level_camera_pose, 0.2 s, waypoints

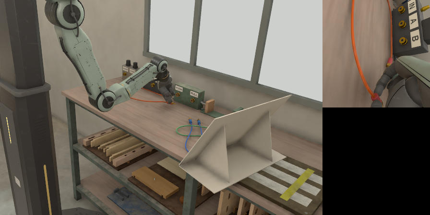R 82 667 1570, 44 88 -19, -9 25 96, 1, tips 21 42 128, 26 70 131, 8 54 76, -14 51 67. Base. Camera 694, 2 40 91, 100 -5 0
R520667642544588481491525596001t500500500i500500500m500500500r500500500 B500500500

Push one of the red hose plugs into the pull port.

R527665638541591495464521591000t503519489i502480486
